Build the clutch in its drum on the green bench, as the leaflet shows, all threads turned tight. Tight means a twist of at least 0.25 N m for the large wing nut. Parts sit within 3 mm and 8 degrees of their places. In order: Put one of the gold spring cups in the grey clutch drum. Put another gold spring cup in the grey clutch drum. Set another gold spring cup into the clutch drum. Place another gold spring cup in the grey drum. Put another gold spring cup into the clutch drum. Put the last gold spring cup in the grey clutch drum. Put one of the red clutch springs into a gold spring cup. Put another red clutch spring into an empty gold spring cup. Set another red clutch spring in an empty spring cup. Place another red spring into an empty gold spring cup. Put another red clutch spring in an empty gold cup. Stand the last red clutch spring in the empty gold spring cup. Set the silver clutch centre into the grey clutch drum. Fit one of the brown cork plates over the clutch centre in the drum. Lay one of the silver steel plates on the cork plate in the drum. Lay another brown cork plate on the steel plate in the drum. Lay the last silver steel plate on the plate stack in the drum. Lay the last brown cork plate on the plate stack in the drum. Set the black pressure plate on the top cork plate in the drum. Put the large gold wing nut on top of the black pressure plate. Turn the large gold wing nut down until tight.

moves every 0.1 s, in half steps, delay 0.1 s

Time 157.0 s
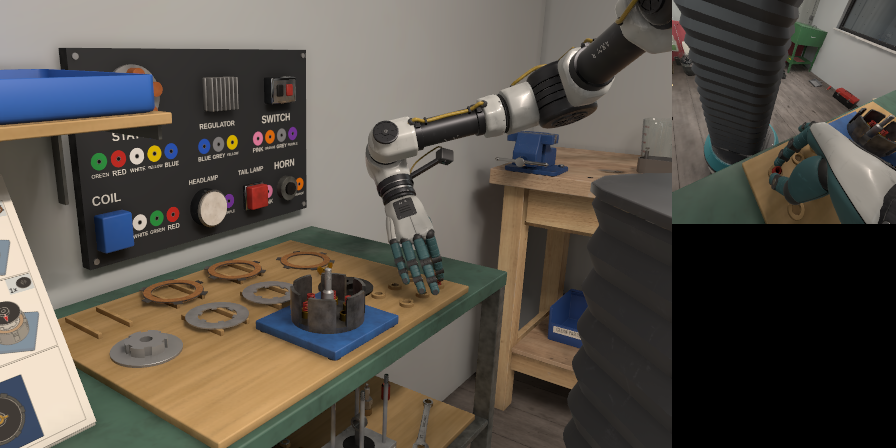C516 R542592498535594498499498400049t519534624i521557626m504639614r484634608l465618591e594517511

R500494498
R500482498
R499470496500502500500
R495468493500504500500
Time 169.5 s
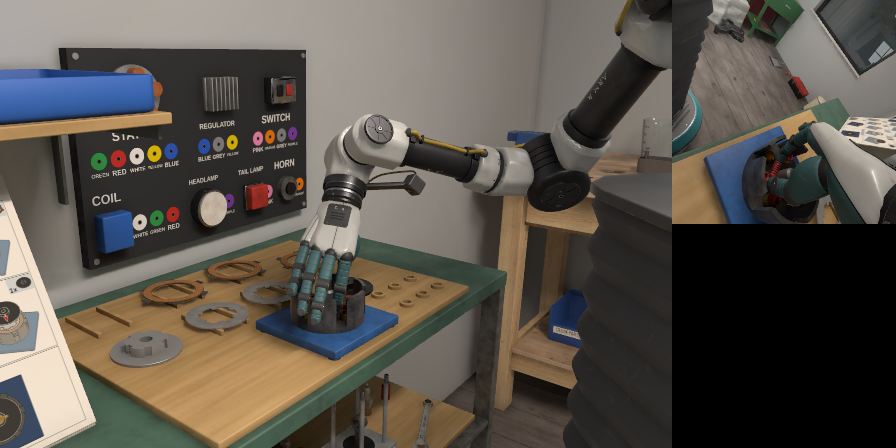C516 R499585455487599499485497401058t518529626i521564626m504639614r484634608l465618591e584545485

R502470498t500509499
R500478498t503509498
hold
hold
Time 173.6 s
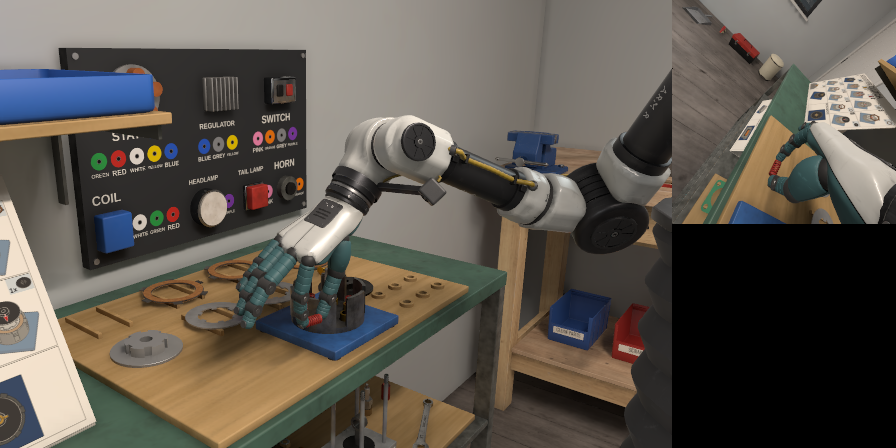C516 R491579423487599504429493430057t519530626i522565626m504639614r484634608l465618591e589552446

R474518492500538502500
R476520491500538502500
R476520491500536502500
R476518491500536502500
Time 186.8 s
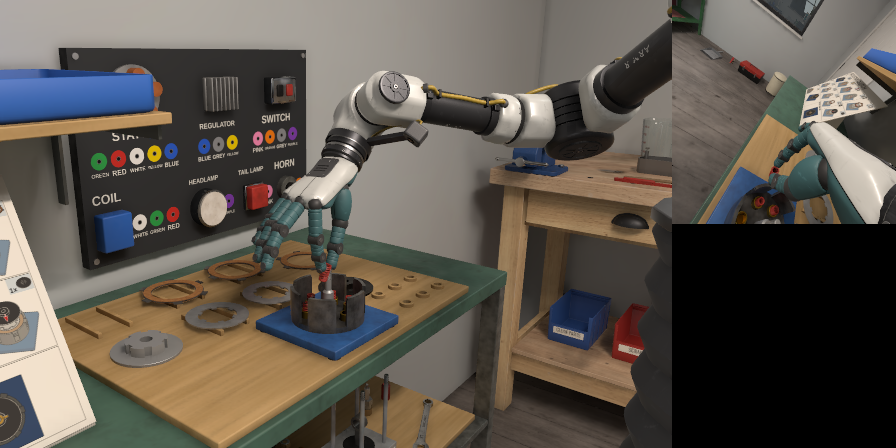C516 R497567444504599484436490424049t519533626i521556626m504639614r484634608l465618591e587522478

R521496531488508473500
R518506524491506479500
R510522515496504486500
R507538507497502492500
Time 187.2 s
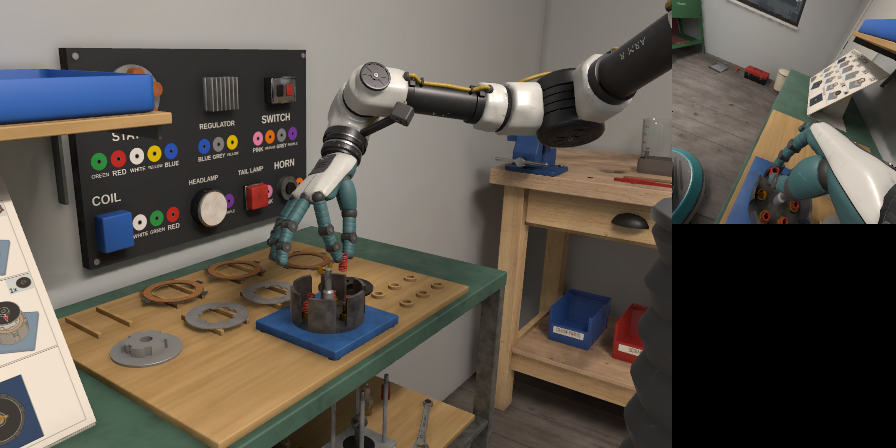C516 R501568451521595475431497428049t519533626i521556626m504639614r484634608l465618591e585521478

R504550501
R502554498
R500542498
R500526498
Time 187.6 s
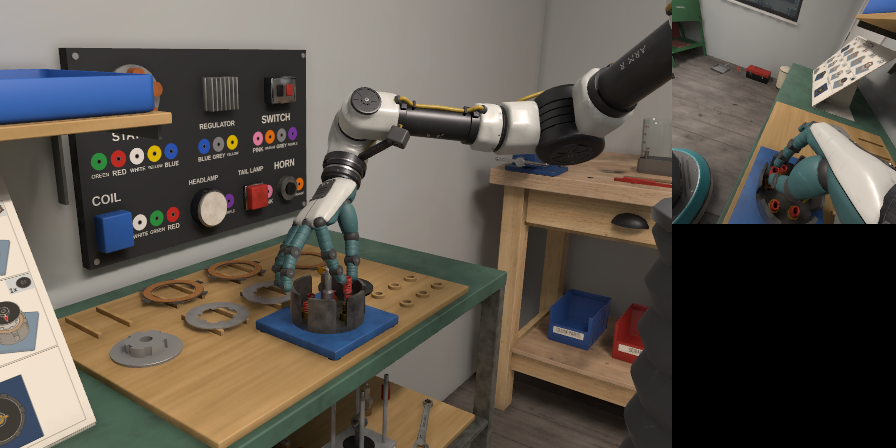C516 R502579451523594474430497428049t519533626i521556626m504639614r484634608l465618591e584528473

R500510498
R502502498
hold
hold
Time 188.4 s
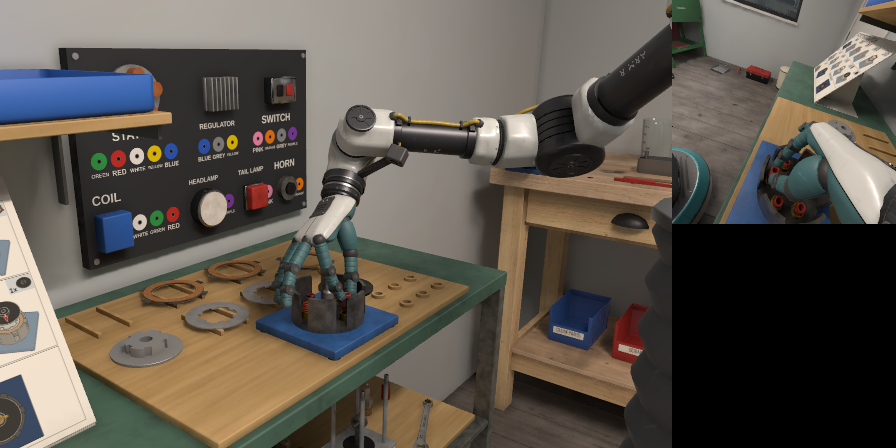C516 R501582452523593472430496428049t519533626i521556626m504639614r484634608l465618591e584530472

R500506498
R502506498
hold
R502498498
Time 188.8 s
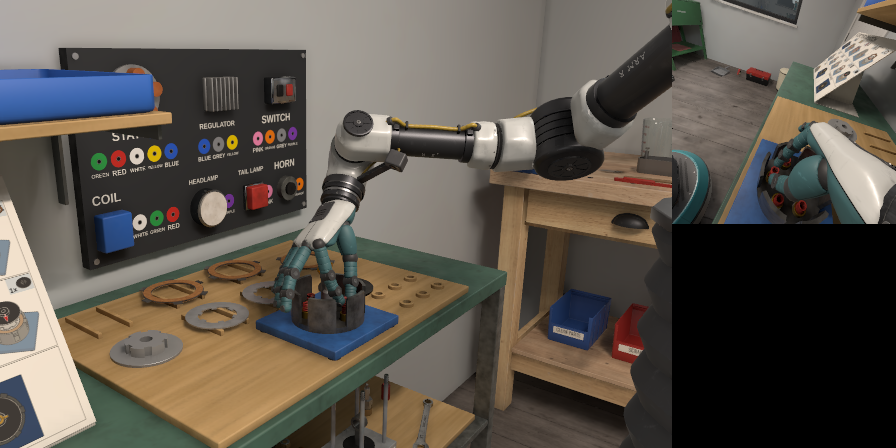C516 R501584452523593471431495428049t519533626i521556626m504639614r484634608l465618591e583530471

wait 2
R500500498
R499504496
hold
R502498498
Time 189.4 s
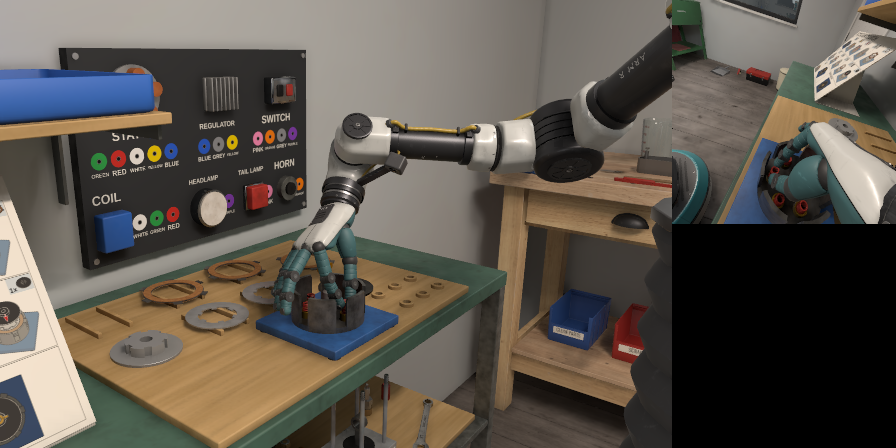C516 R501585452523593471431495428049t519533626i521556626m504639614r484634608l465618591e583531470

hold
hold
R502502498
R502506498
hold
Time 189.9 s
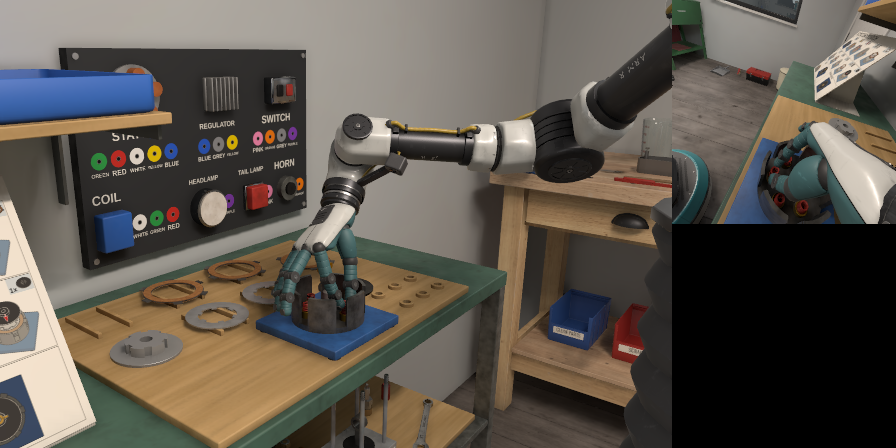C516 R501586452523593471431495428049t519533626i521556626m504639614r484634608l465618591e583532470

hold
hold
Rt500492499i500504500
Rt501494499
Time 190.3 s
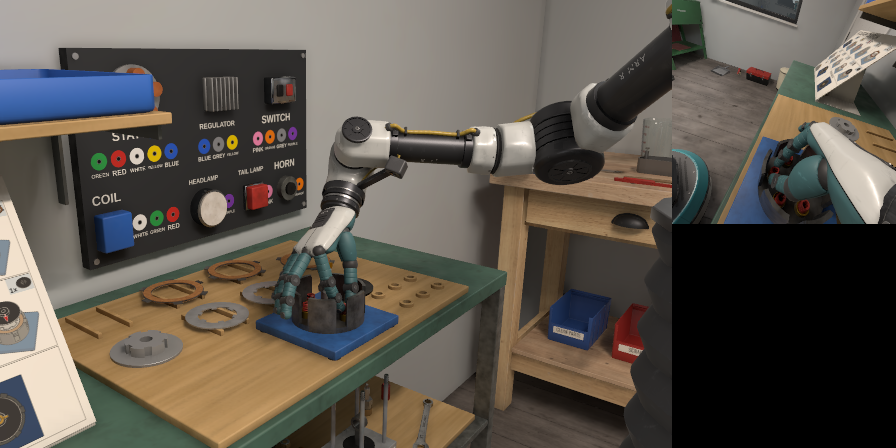C516 R501586452523593471431495428051t519531625i521556626m504639614r484634608l465618591e583532470

Rt501493499i499504500
Rt500498500i500504500
Rt500502500i500504500
Rt500504500
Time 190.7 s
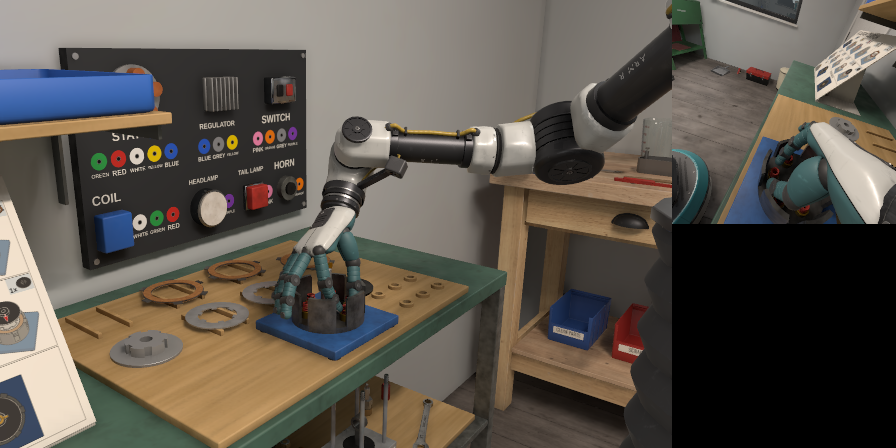C516 R501586452523593471431495428059t520526625i521562626m504639614r484634608l465618591e583532470

Rt500504500
Ri500500499
hold
hold
R500480498
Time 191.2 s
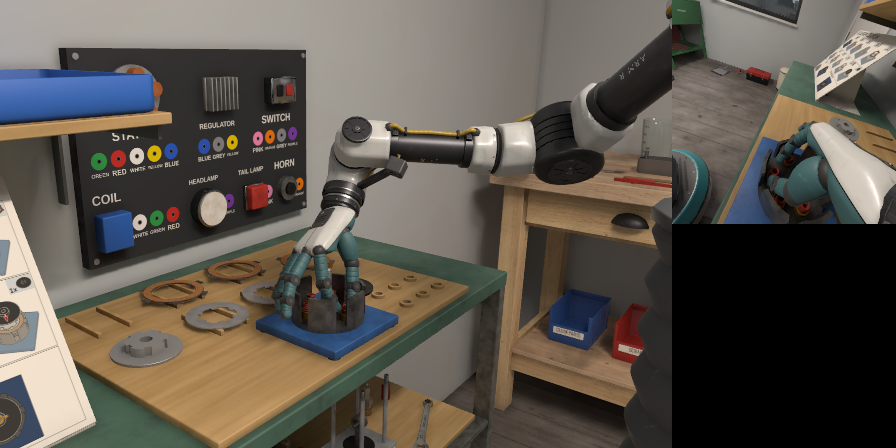C516 R501586452523593471431495428055t520530625i521563625m504639614r484634608l465618591e583532470

R500460498
R502440498t500501500
R504432497
R502440498
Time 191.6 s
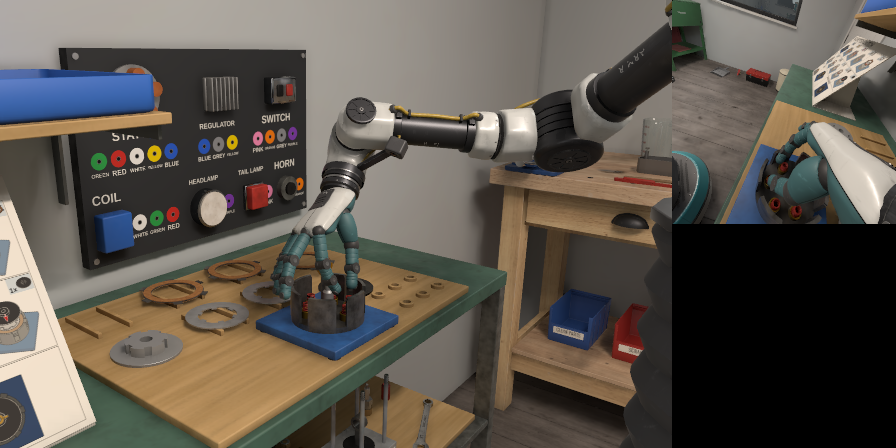C516 R501575452523593471431495428055t520531625i521563625m504639614r484634608l465618591e584525475

R502456498
R502474498
hold
hold
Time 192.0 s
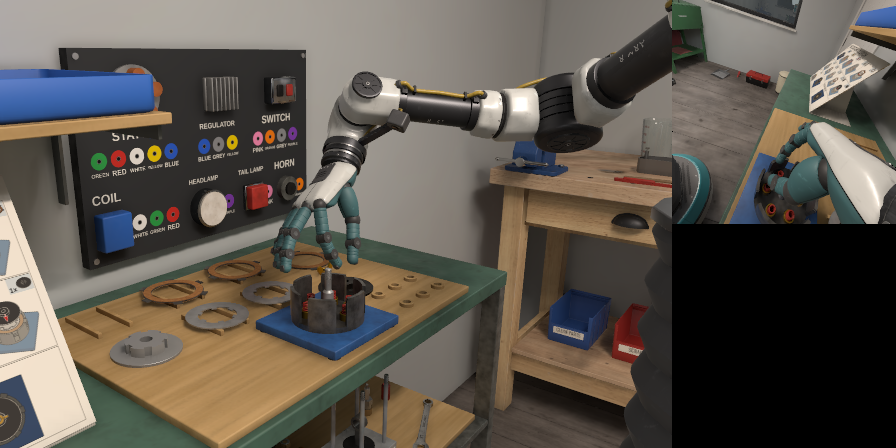C516 R501570452523593471431495428055t520531625i521563625m504639614r484634608l465618591e585522478

R500498498
hold
Rt499495501i500507502m501499501r500499501
Rt498482502i501520503m501491505r500480509l501492507
Rt496468501i502532501m502479509r503431505l506460515
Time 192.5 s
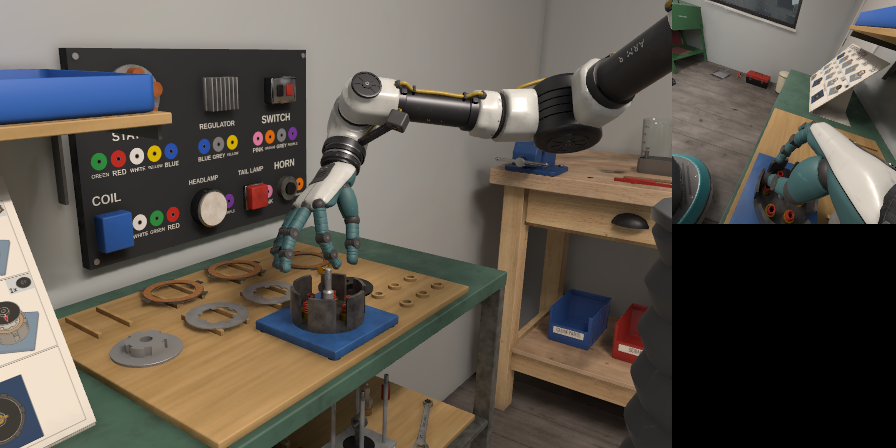C516 R501570452523593471431495428059t520528625i521567627m504638615r484632609l466618591e585522478

Rt496465498i502531498m502476509r506412470l512429496
Rt497474496i501522496m501478506r505437451l511433464
Ri501511497r503477459l506465458
hold
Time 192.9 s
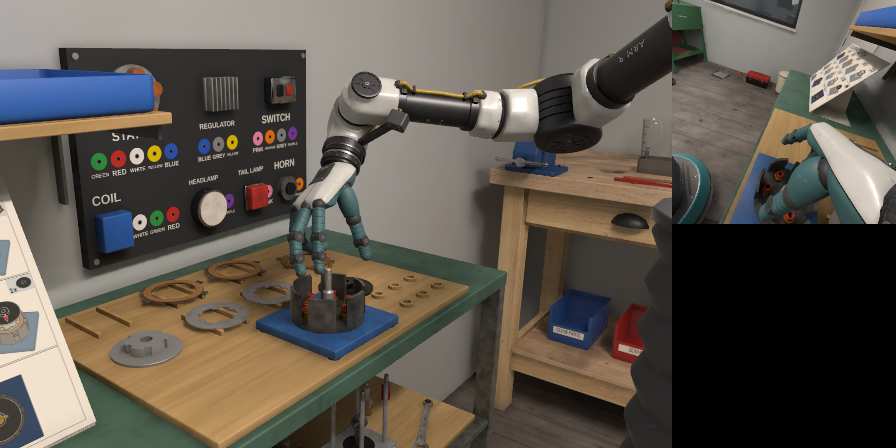C516 R501570452523593471431495428096t515491624i523603625m506610625r490541578l478540577e585522478

Rm500498500l501500493
R502494498t500510501i500494500m500493499r500500495l501500495
R500478498t500511502i500487501m500488500
R497462496500502502500t500513501i500487500m500488500
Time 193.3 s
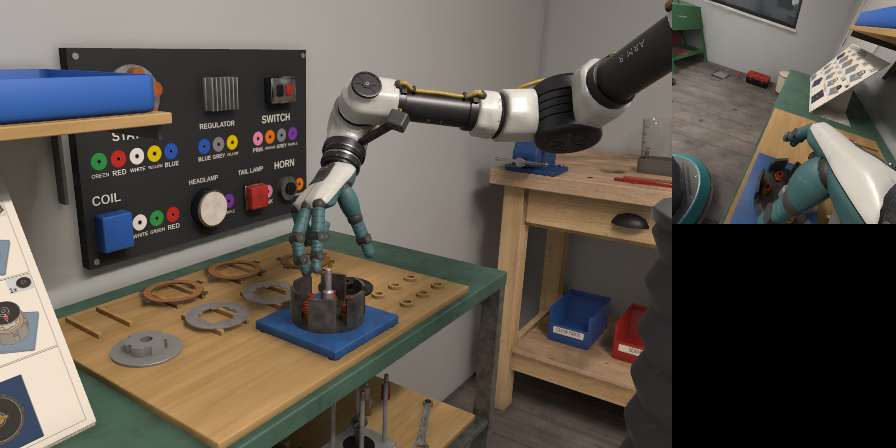C516 R501569452523593471431495428092t515494624i524600626m506602625r490540568l479539561e585521478

R491464495502504502500t500504500i500496500m500495500l500500499
R483478492502508502500t500503500i500498500m500495500
R464496489505516503500i500498500m500499500
R445512486509524503500t500507500i500494500m500496500r500500499l500500499
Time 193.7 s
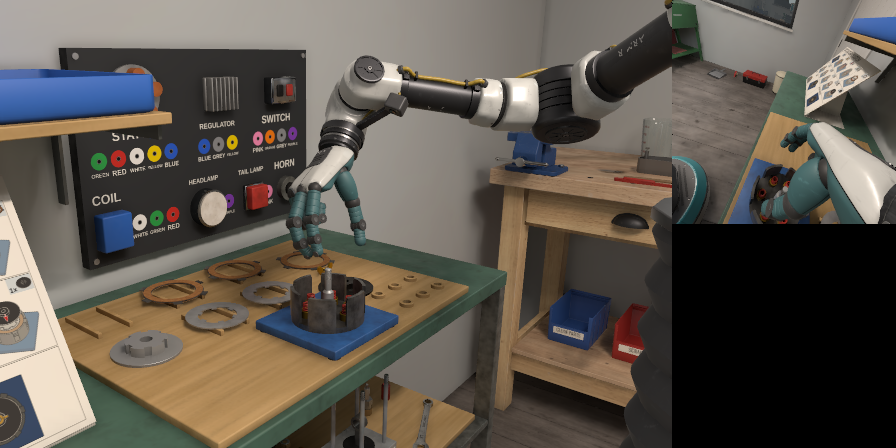C516 R498564451520594471427495432075t515501625i524591626m506593625r490540566l479539560e583521478

R431524482513530504500t500503500i500499500m500498500r500501500
R422528479513534506500t500510500i500496500m500494499r500501498l500500498
R420528480513536506500t500498500i500502500m501500500r500500501l500500501
R420528480515534506500m500501500
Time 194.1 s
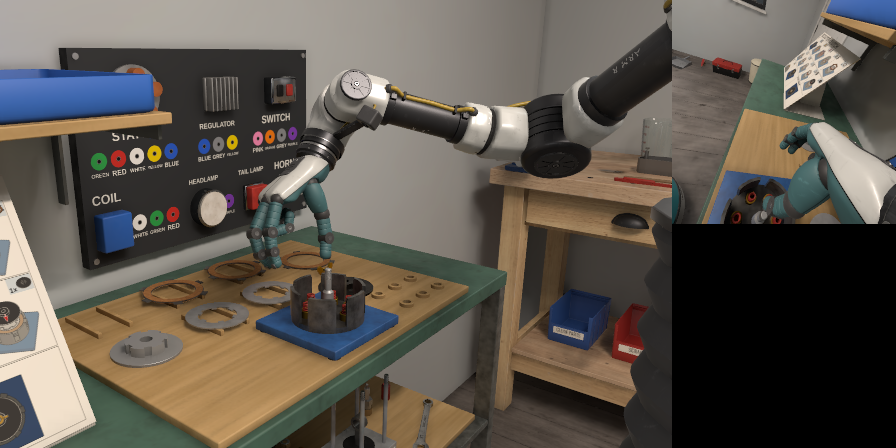C516 R483569448511596475414497449064t515509625i524587625m506588625r490541565l479539558e575534464

R418528480517536504500i500503500
R418528480515536504500m500501500
R418528480515536504500
R418530480516536502500
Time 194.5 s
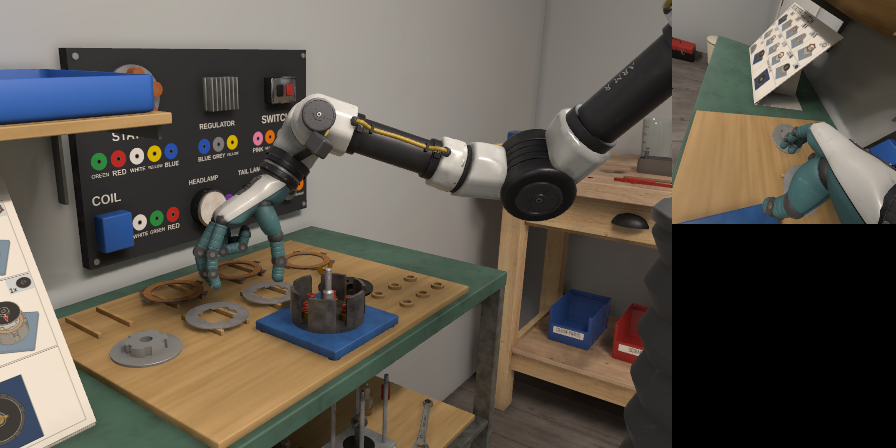C516 R465576444503598483404499473071t515504625i524590626m506590625r490540566l478539560e562541444

R418528480516536500500
R420528480516534500500
R426526481516532502500
R435522481514530502500
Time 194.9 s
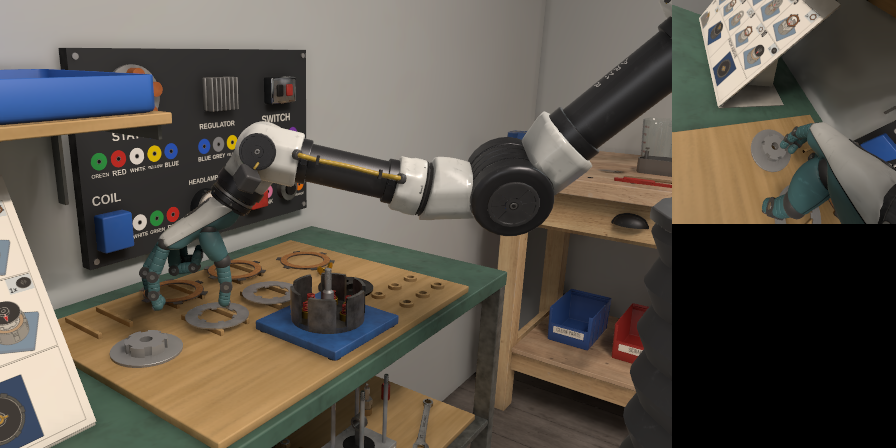C516 R447583440501600493400501498071t515504625i524590626m506590625r490540566l478539560e547536426

R447518486512524500500
R462514489508516501500
R481514495506510501500
R495518497
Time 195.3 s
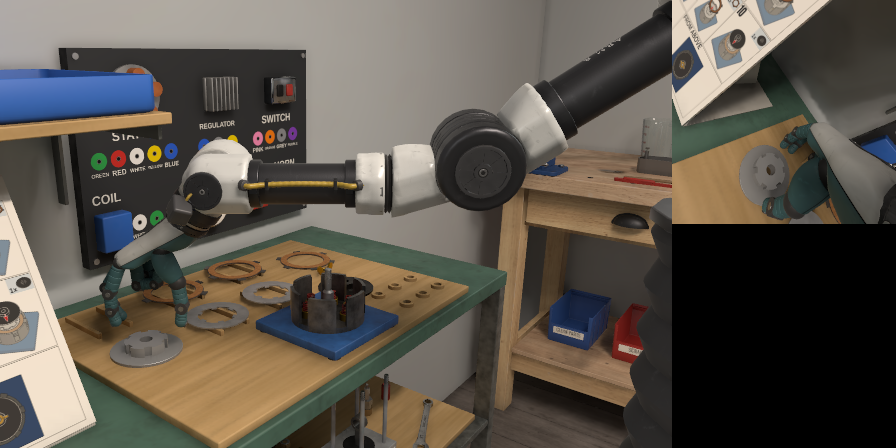C516 R436587438501600499401501514071t515504625i524590626m506590625r490540566l478539560e537526417

R504514497
hold
R504498499
hold
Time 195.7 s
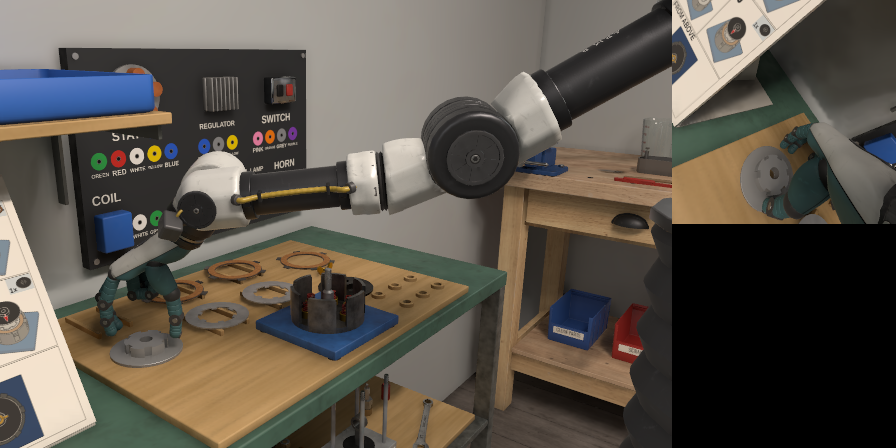C516 R436590438500600501401500515071t515504625i524590626m506590625r490540566l478539560e536525417

hold
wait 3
R504494499
hold
hold
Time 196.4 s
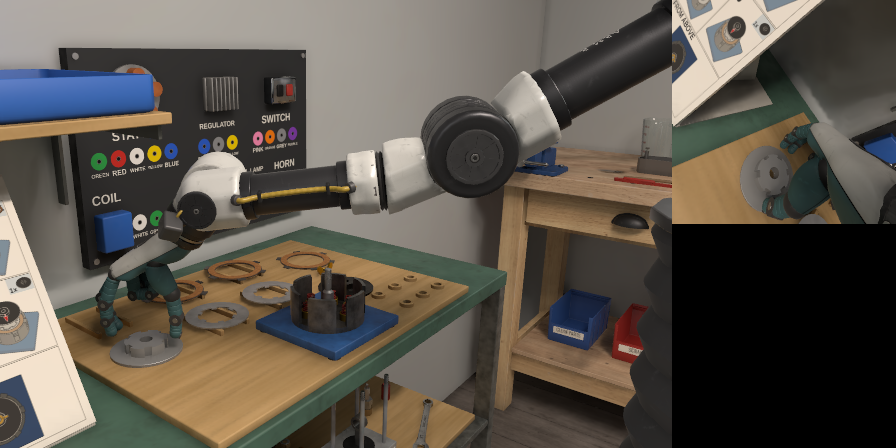C516 R436590438500600501401500515071t515504625i524590626m506590625r490540566l478539560e536525417

R506496497
R505500495
R505506493
R503512493
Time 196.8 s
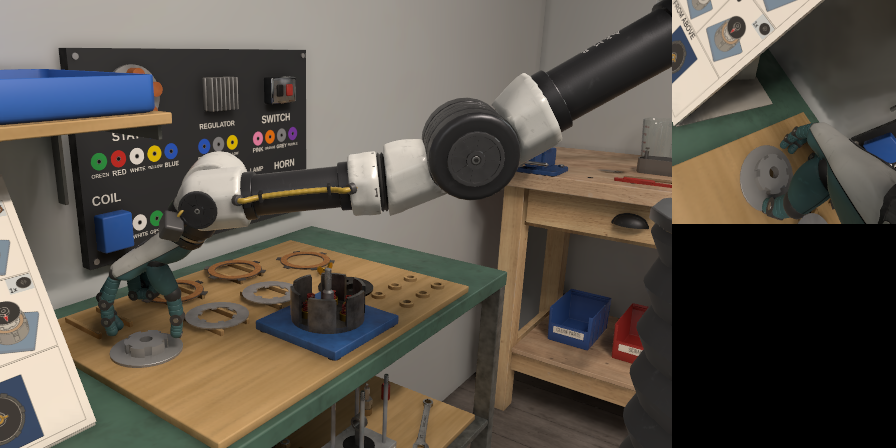C516 R436590438500600501401500515071t515504625i524590626m506590625r490540566l478539560e536525417

R503516495
R504508497
hold
hold
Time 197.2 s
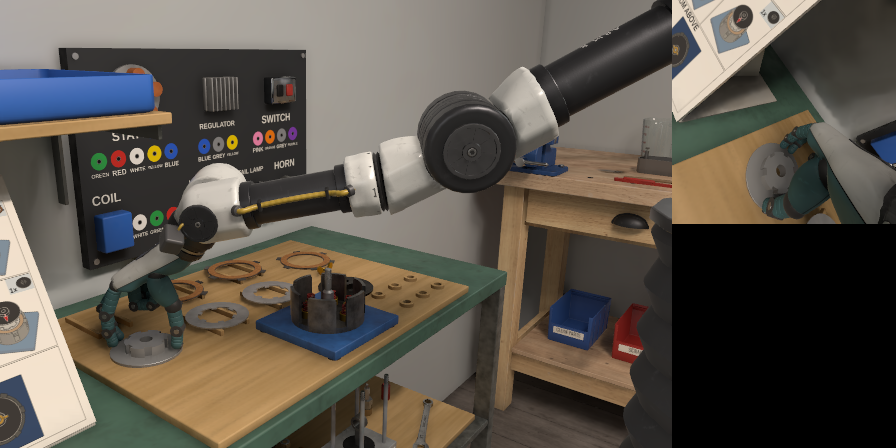C516 R436593437500600501401500515071t515504625i524590626m506590625r490540566l478539560e535523416

hold
hold
hold
R506496497
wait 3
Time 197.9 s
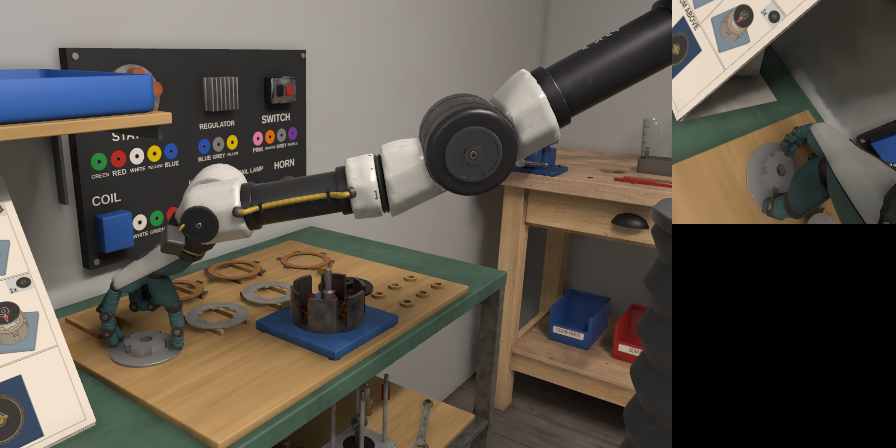C516 R436594437500600501401500515071t515504625i524590626m506590625r490540566l478539560e535524416

Rt500504500i500495500m500494500
Rt500510500i500489500m500488500
Rt500510500i500489500m500488500
Rt500509500i500495500m500495500
Rt500502500i500496500m500501500
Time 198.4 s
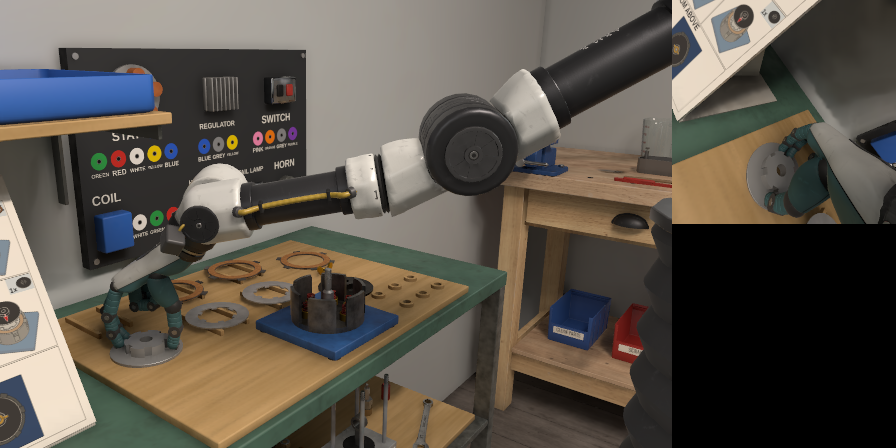C516 R436594437500600501401500515051t515513625i524579626m506579625r490540566l478539560e535524416

Ri500498500m500498500
Rt501509499i500494499m500494499r500500498l501500498
Rt501518497i499491499m500490498r500500497
Rt501520496i499490498m500490497r500500497l501500497
Rt501521496i499488498m500488497r500500497l501500497
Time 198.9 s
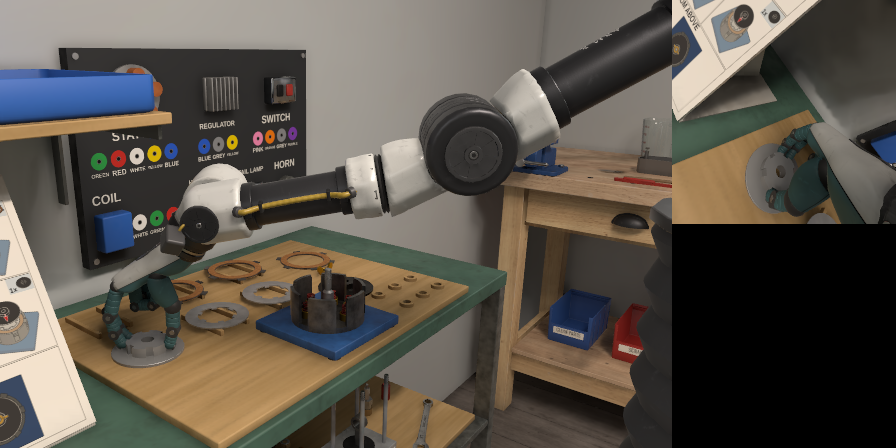C516 R436594437500600501401500515046t515516624i524577625m506577625r490540564l479539558e535524416

Rt501517497i499489498m500490498r500500497
Rt501514498i499491499m500492499r500500497l501500498
Rt501511498i499493499m499493499r500500497l500500498
Rt501510499m500494499l501499502
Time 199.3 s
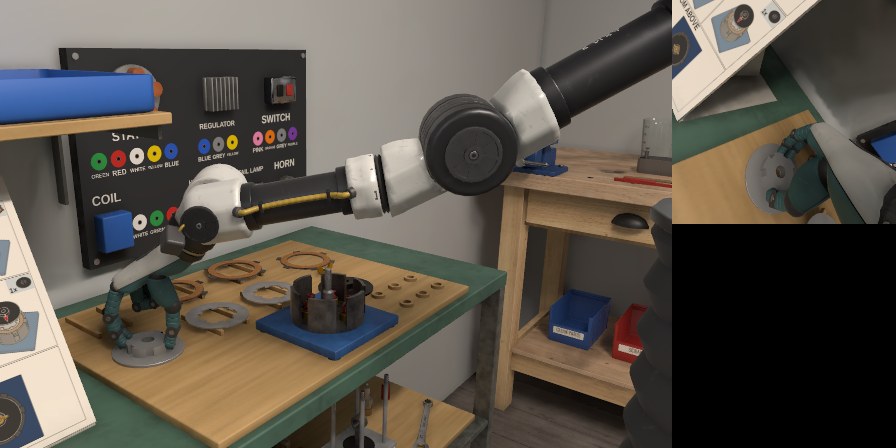C516 R436594437500600501401500515047t515514624i524576625m506576625r490540560l479539554e535524416

Rt501511499i499494500m500494499
hold
Rt500512499l501499502
Rm500495499
Rl502499502
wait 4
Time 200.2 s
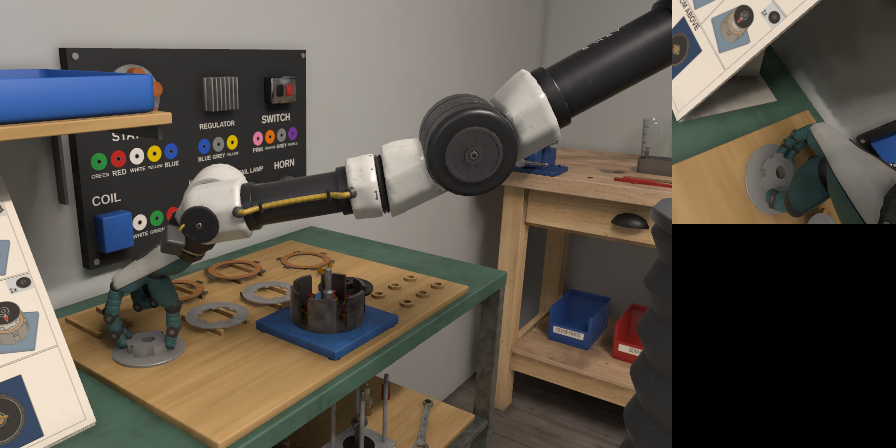C516 R436594437500600501401500515047t515514625i524576626m506576625r490540559l481537559e535524416

R506484499
R510474501
R523472505
R540472508
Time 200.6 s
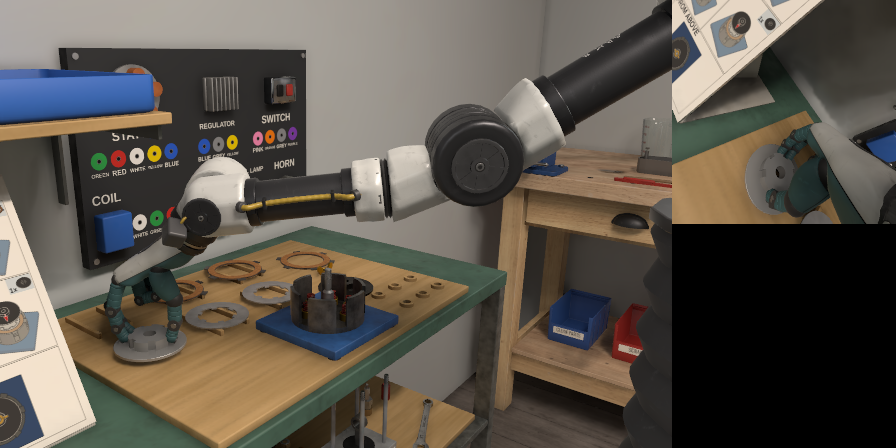C516 R438590438500600501401500515047t515514625i524576626m506576625r490540559l481537559e540530418

R555470514
R565464519
R572460520
R580456522
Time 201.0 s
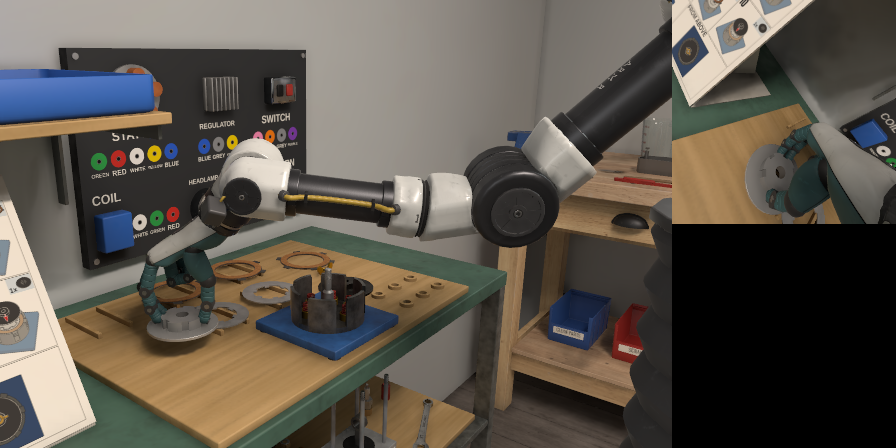C516 R451584442500600501401500515047t515514625i524576626m506576625r490540559l481537559e554543425

R588454523
R595450526
R595450526
R595450528
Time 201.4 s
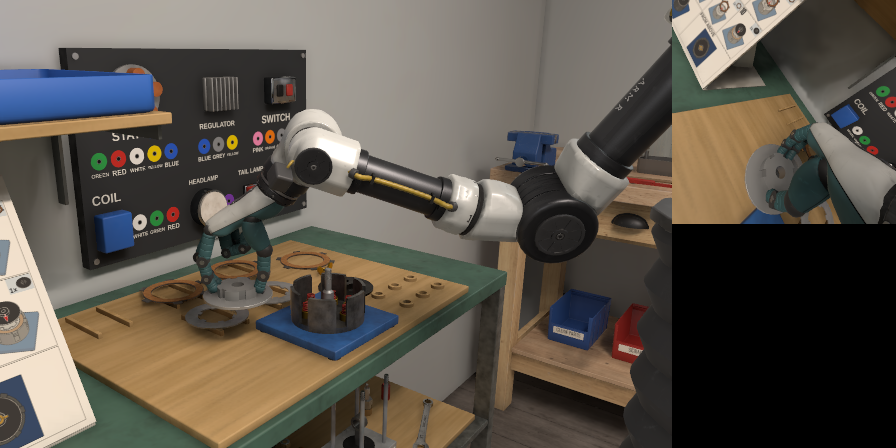C516 R470575448500600501401500515047t515514625i524576626m506576625r490540559l481537559e571549439

R595450528
R591452525
R586454524500500500500
R567466518
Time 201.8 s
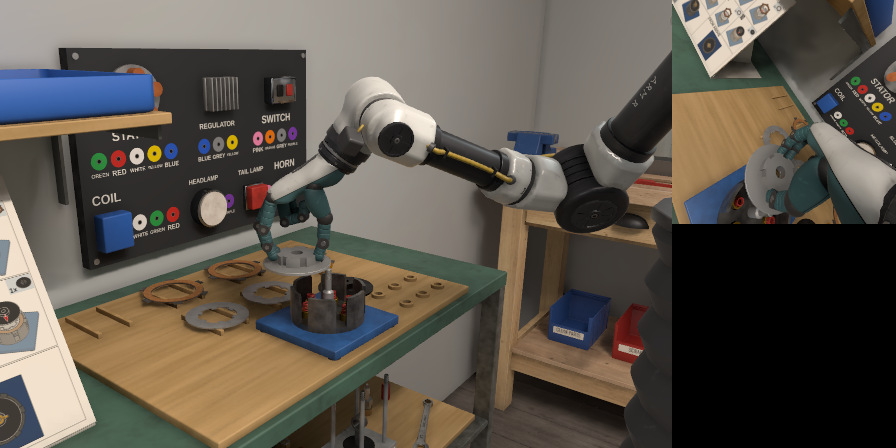C516 R490566454500600501401499515047t515514625i524576626m506576625r490540559l481537559e590541463

R546478511500500498500
R525498504
R510518501
R504528499
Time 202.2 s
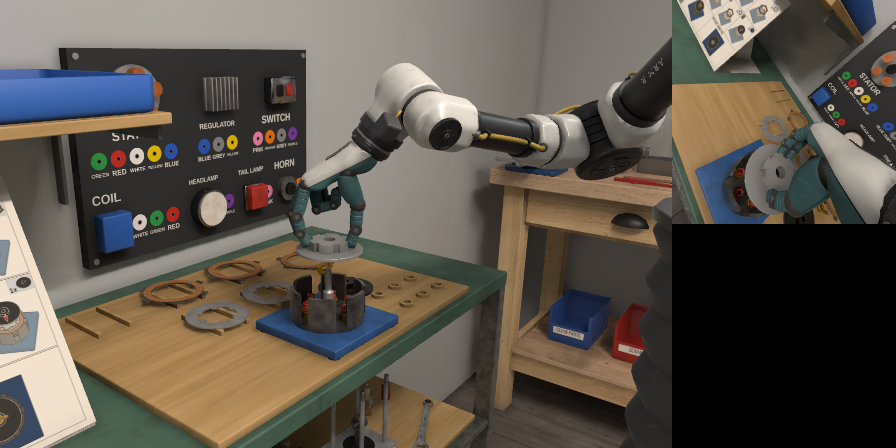C516 R497565456500600501401500515047t515514625i524576626m506576625r490540559l481537559e598531474

R500526498
R500514498
hold
hold
